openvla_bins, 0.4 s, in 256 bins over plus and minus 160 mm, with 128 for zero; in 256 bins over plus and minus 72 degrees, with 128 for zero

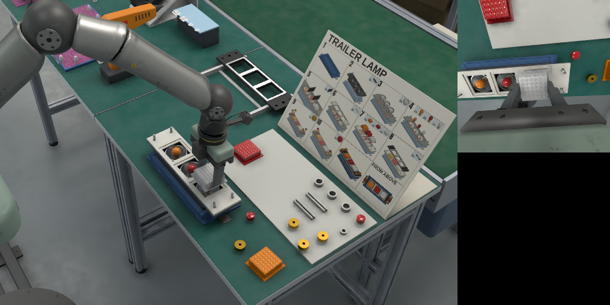R -46 48 1363, -8 70 71, 57 61 -54, 54. Base. Camera 1089, 1 -71 -70

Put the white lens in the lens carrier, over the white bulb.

125 133 129 128 128 128 117 128 128 128
